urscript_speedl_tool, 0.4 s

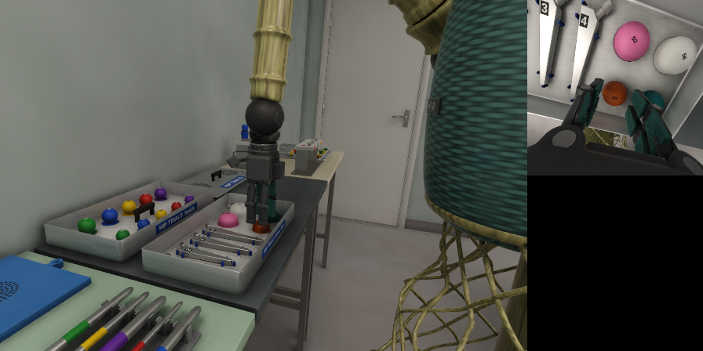R 5 273 688, 1 100 0, 33 0 94, 49. Base. Camera 320, 1 25 97, 100 -4 0

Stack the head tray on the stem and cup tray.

speedl(in_tool([0.094, -0.023, -0.106, 0.00, 0.01, 0.50]), a=5)
rq_move(189)
set_base([0.000, 0.000, 0.000])
